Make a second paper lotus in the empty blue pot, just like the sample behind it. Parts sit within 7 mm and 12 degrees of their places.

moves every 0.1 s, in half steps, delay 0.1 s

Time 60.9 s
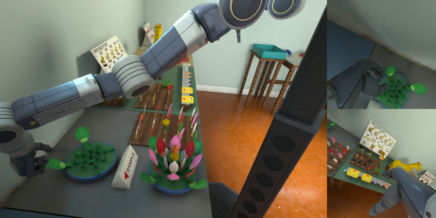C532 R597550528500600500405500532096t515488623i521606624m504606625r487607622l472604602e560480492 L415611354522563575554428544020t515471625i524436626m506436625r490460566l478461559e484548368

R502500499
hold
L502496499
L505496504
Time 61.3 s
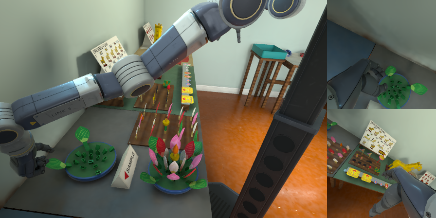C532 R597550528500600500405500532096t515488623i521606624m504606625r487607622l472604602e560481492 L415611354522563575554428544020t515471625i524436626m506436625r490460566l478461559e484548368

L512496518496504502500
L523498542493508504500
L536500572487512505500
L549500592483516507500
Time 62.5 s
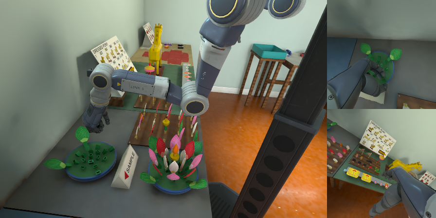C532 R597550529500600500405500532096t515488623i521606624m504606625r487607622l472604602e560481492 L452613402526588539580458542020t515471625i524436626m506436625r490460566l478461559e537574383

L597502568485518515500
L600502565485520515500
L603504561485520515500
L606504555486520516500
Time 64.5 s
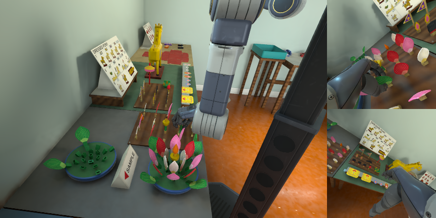C532 R598550529500600500405500532096t515488623i521606624m504606625r487607622l472604602e560481492 L529637433480598502598520490020t515471625i524436626m506436625r490460566l478461559e539575358

hold
hold
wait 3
L500500496
hold
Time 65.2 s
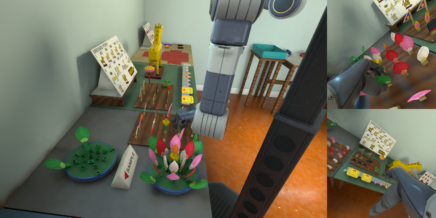C532 R598550529500600500405500532096t515488623i521606624m504606625r487607622l472604602e560481492 L529638433481598502598520490020t515471625i524436626m506436625r490460566l478461559e539575358

hold
L499500498
hold
Lt500496500i500504500m500502500
Lt500494500i500507500m500505500
Lt500494500i500507499
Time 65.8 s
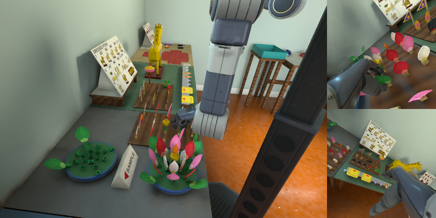C532 R598550529500600500405500532096t515488623i521606624m504606625r487607622l472604602e560481492 L529638433481598502598520490014t515467625i524439626m506438625r490460566l478461559e539575357

Lt500494500i500507499m500505500
Lt500500499i500506500m500505500
Li500505500m500505500
Li499500500m500505500
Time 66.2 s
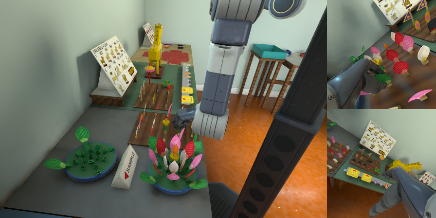C532 R598550529500600500405500532096t515488623i521606624m504606625r487607622l472604602e560481492 L529638433481598502598520490006t515466625i525446626m506444625r490460566l478461559e539575357

Lt500499500i499501500m500503500
Lt500495499i499503499m500500499r500500499l501500499
Lr500500498l501500498
L504500498t500495499m500500499r500500497
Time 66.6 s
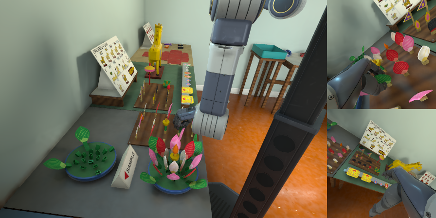C532 R597550529500600500405500532096t515488623i521606624m504606625r487607622l472604602e560481492 L529638433481598502598520490005t515467624i524447626m506446625r490460565l479461559e539575357

hold
Lt501496499l500499499
L501494497r499499499
L501486497
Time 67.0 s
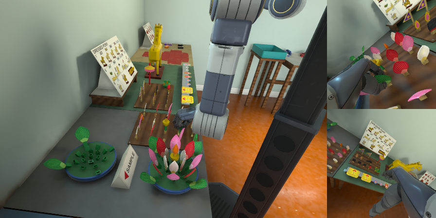C532 R597550529500600500405500532096t515488623i521606624m504606625r487607622l472604602e560481492 L529638433481598502598520490004t515466624i524447626m506446625r490460563l479460557e539575357

L502472499
L500458500
L500438509501508497500
L500420525499516494500
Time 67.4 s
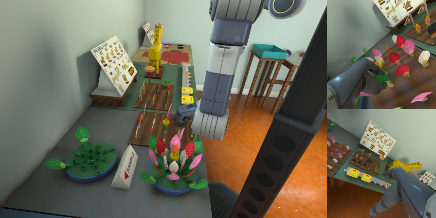C532 R598550529500600500405500532096t515488623i521606624m504606625r487607622l472604602e560481492 L529628434482598503598519488004t515465624i524447626m506446625r490459562l479460557e539574356

L497414545497528490500
L498418564494542485500
L498438569491554480500
L499460566489562479500
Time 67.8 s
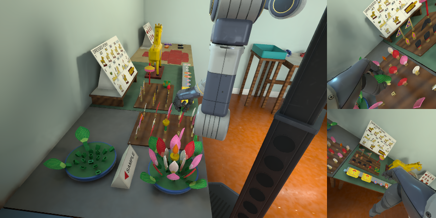C532 R598550529500600500405500532096t515488623i521606624m504606625r487607622l472604602e560481492 L529613445492600503593509464004t515465624i524447626m506446625r490459562l479460557e540575358

L496478552487566480500
L494490535485566481500
L490498515483566484500
L482500496481566485500
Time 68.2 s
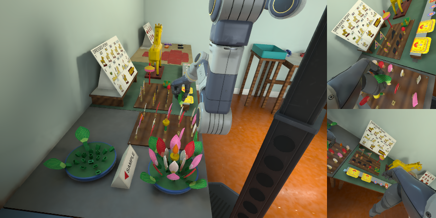C532 R598550529500600500405500532096t515488623i521606624m504606625r487607622l472604602e560481492 L528609455507599489560487421004t515465624i524447626m506446625r490459562l479460557e543575364

L473500476477566487500
L465500460477566492500
L453500446477566494500
L442500433474566498500
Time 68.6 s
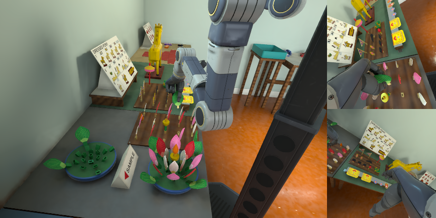C532 R598550529500600500405500532096t515488623i521606624m504606625r487607622l472604602e560481492 L520609447504595469515469406004t515465624i524447626m506446625r490459562l479460557e543576369

L431500426473564501500
L425500422476562501500e500500530
L422504421478558505500e500500525
L421512424480554509500
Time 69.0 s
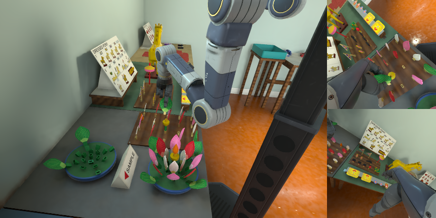C532 R597550529500600500405500532096t515488623i521606624m504606625r487607622l472604602e560481492 L506609432488589456477454414004t515465624i524447626m506446625r490459562l479460557e543576374

L418524426482550509500
L418536430482546509500
L416546436483544511500
L415548439486544512500
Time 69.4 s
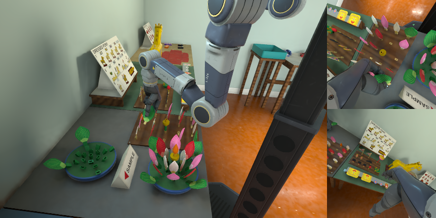C532 R598550529500600500405500532096t515488623i521606624m504606625r487607622l472604602e560481492 L486615416465581453453441434004t515465624i524447626m506446625r490459562l479460557e542576375

L419548441489542513500
L424548447490540512500
L445546461493530508500
L468544478497518506500
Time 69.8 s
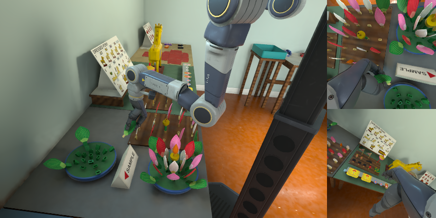C532 R597550529500600500405500532096t515488623i521606624m504606625r487607622l472604602e560481492 L467627404445573460441432457004t515465624i524447626m506446625r490459562l479460557e541576376

L486532491
L498520496
L502508499
L502502499
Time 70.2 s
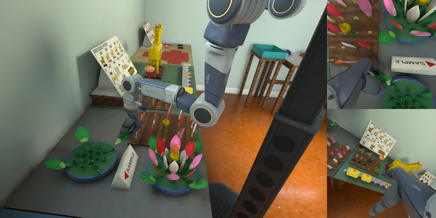C532 R597550529500600500405500532096t515488623i521606624m504606625r487607622l472604602e560481492 L465632403442572462440431459004t515465624i524447626m506446625r490459562l479460557e541576376

hold
hold
L497502499501496502500
L495506498504492503500
L493506495
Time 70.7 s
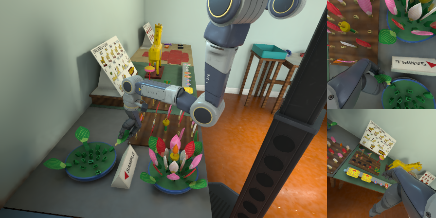C532 R597550529500600500405500532096t515488623i521606624m504606625r487607622l472604602e560481492 L464633403443572461443431456004t515465624i524447626m506446625r490459562l479460557e541576376

L494506494
L494506494
L494506492
L492506493
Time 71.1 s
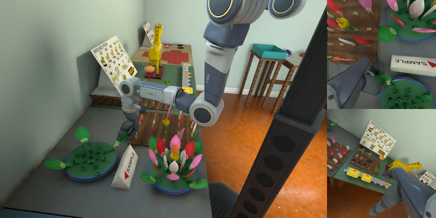C532 R597550529500600500405500532096t515488623i521606624m504606625r487607622l472604602e560481492 L463634402443572461443431456004t515465624i524447626m506446625r490459562l479460557e540575377

L492508493
L492508493
L494506494
L497504495
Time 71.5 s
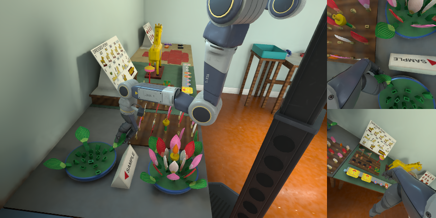C532 R597550529500600500405500532096t515488623i521606624m504606625r487607622l472604602e560481492 L461636401443572461443431456004t515465624i524447626m506446625r490459562l479460557e540575378

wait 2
Lm500501500
Lt500499500i500501500
Lt500501500i500499500m500499500
Lt500502500i500498500m500498500
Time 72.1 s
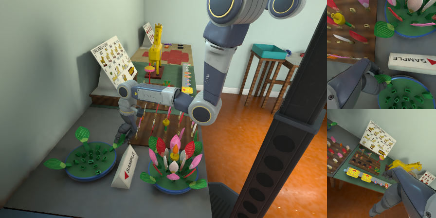C532 R597550529500600500405500532096t515488623i521606624m504606625r487607622l472604602e560481492 L461636401443572461443431456004t515466624i524447626m506446625r490459562l479460557e539575378

Lt500503500i500496500m500496500
Lt500505500i500495500m500495500
Li500491500m500493500r500500502l500500501
Lt500501500l500500502
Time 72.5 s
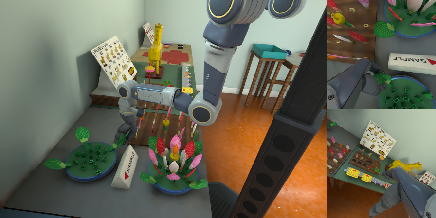C532 R597550529500600500405500532096t515488623i521606624m504606625r487607622l472604602e560481492 L461636401443572461443431456013t515470624i524442626m506441625r490459563l479460557e539575378

Lr500500502l500501502
Lr500500502
L502498499
L506494503l501500501
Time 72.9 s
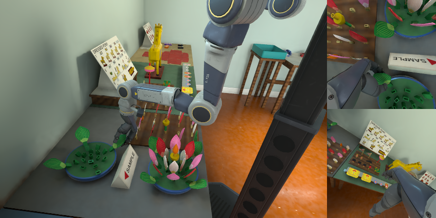C532 R597550529500600500405500532096t515488623i521606624m504606625r487607622l472604602e560481492 L461636401443572461443431456019t515470624i524436626m506437625r490459565l478461559e540575378

L513486507
L523476513
L531466520
L535454522
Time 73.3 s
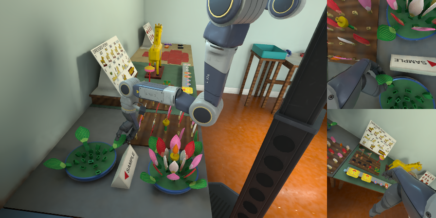C532 R597550529500600500405500532096t515488623i521606624m504606625r487607622l472604602e560481492 L464633403443572461443431456019t515470624i524436626m506437625r490459566l479461560e541576375

L536444521500496500500
L544444527503488496500
L555450536505480493500
L573464547509472491500
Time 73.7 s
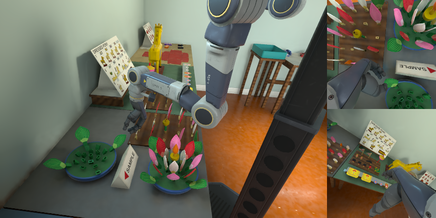C532 R597550529500600500405500532096t515488623i521606624m504606625r487607622l472604602e560481492 L474621409446574459444432452019t515470624i524436626m506437625r490459566l479461560e542576374

L588478555510464490500
L594488559512460489500
L595492560514460488500
L595494560515460490500
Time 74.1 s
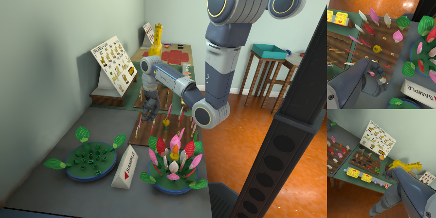C532 R597550529500600500405500532096t515488623i521606624m504606625r487607622l472604602e560481492 L494617421464581453455441433019t515470624i524436626m506437625r490459566l479461560e543576372

L594494561516458492500
L594496561519456492500
L594496561519454492500
L594494561520450494500
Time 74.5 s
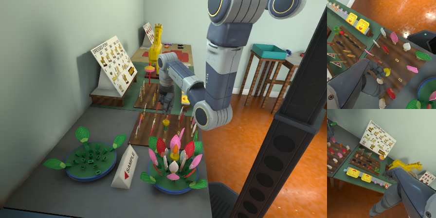C532 R597550529500600500405500532096t515488623i521606624m504606625r487607622l472604602e560481492 L515616435484588455476453415019t515470624i524436626m506437625r490459566l479461560e544576369

L593494559523446497500
L589496552527440499500
L584498544528438501500
L572498530529436503500
